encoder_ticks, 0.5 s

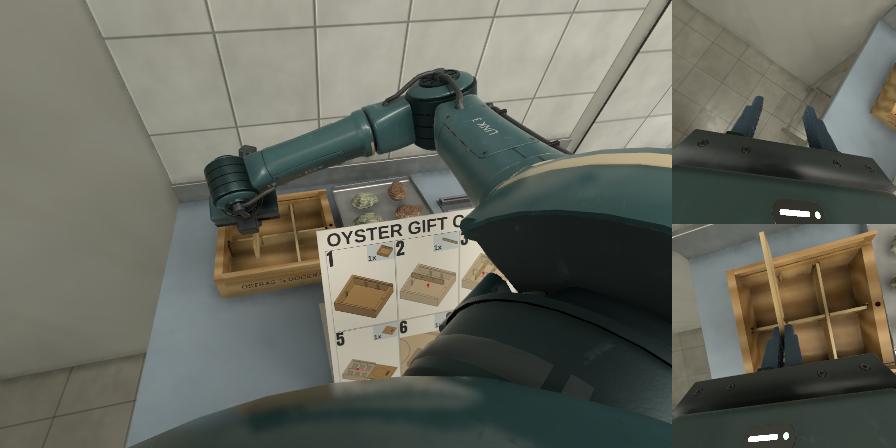R joints 82 42 -101 102 -131 79 99, 534 -232 124, 43 -26 -86, -51 -86 1, 4. L joints 92 62 -103 125 -127 62 64, 483 218 204, 57 -10 -82, -16 -99 1, 56. Torso joints 497. Base. Head -42 46. Camera 89 -54 576, 52 -47 -72, -67 -74 0
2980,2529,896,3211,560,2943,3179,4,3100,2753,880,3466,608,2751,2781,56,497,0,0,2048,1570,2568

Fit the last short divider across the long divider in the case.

2941,2518,888,3182,540,2909,3183,0,3100,2753,880,3467,608,2751,2782,56,497,0,0,2048,1570,2568
